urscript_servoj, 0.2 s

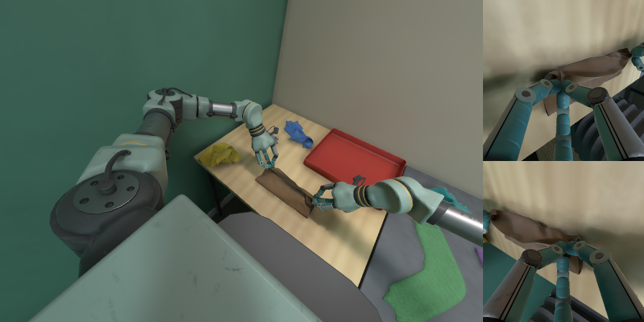R joints 81 30 -105 102 -106 47 1, 476 9 50, 4 55 -83, -53 -69 -49, 1, tips 0 -2 147, 5 7 148, -13 7 144. L joints 75 55 -92 91 -87 70 -64, 494 227 56, -3 -55 -83, 36 -78 51, 0, tips 0 4 147, 6 -8 147, -7 -5 142. Torso joints 369. Base. Camera 85 50 598, 49 41 -77, 64 -77 0
servoj([1.4184, 0.5154, -1.8283, 1.7859, -1.8434, 0.8144, 0.0187]) # right
rq_move(253) # right
set_thumb([0.000, -0.002, 0.147]) # right
set_index([0.005, 0.007, 0.148]) # right
set_middle([-0.013, 0.007, 0.144]) # right
servoj([1.3017, 0.9537, -1.6060, 1.5896, -1.5120, 1.2138, -1.1100]) # left
rq_move(255) # left
set_thumb([0.000, 0.004, 0.147]) # left
set_index([0.006, -0.008, 0.147]) # left
set_middle([-0.007, -0.005, 0.142]) # left
set_torso([0.369])
set_base([0.000, 0.000, 0.0000])

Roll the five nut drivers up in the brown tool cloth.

servoj([1.4333, 0.5114, -1.8513, 1.7942, -1.8417, 0.7972, -0.1602]) # right
rq_move(251) # right
set_thumb([0.000, 0.010, 0.141]) # right
set_index([-0.009, -0.005, 0.138]) # right
set_middle([-0.006, 0.003, 0.140]) # right
servoj([1.2937, 0.9627, -1.6014, 1.6053, -1.5199, 1.2088, -1.2900]) # left
set_thumb([0.000, -0.007, 0.141]) # left
set_index([-0.007, 0.004, 0.139]) # left
set_middle([-0.005, -0.002, 0.140]) # left
